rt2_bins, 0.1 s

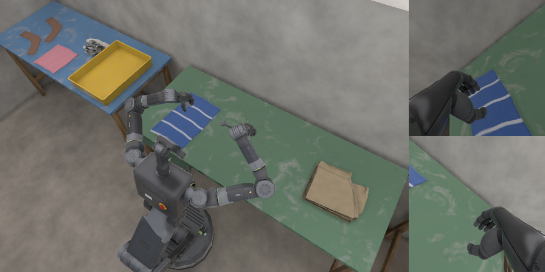R 490 -232 1078, 1 0 -100, 100 0 1, 42, tips 15 18 125, 21 75 125, 4 75 125, -12 75 121, -28 78 109. L 500 167 1076, 1 0 -100, -100 2 -1, 42, tips 15 -18 124, 21 -75 125, 4 -75 125, -12 -76 121, -28 -77 109. Base. Camera -333 -614 2458, 43 35 -83, 56 -83 -6

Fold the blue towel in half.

0 128 128 128 128 128 128 144 128 128 128 128 128 128 128 128 128 128 128 128 128 128 128 128 128 128 128 128 128 144 128 128 128 128 128 128 128 128 128 128 128 128 128 128 128 128 149 128
